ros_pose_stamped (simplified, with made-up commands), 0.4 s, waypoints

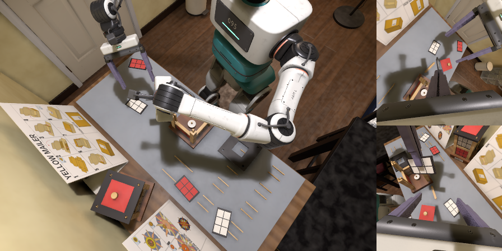R 532 -78 219, 6 50 -86, 90 -40 -17, 113. L 508 57 251, -5 -50 -87, -49 -74 46, 3. Base. Camera 601 396 894, -18 -29 -94, -83 56 -1
right_pose: {position: {x: 0.5323, y: -0.0780, z: 0.2190}, orientation: {x: -0.820, y: -0.508, z: -0.163, w: 0.205}}
right_gripper: {position: 0.1132}
left_pose: {position: {x: 0.5077, y: 0.0569, z: 0.2514}, orientation: {x: 0.933, y: -0.252, z: 0.040, w: 0.255}}
left_gripper: {position: 0.0027}
base: {forward: 0.0000, left: 0.0000, turn_left: 0.000}

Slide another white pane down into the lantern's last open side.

right_pose: {position: {x: 0.5674, y: -0.1045, z: 0.1293}, orientation: {x: -0.937, y: -0.334, z: -0.048, w: 0.095}}
left_pose: {position: {x: 0.4869, y: 0.1197, z: 0.2568}, orientation: {x: 0.872, y: -0.478, z: 0.037, w: 0.099}}
left_gripper: {position: 0.0000}
base: {forward: 0.0000, left: 0.0001, turn_left: 0.000}
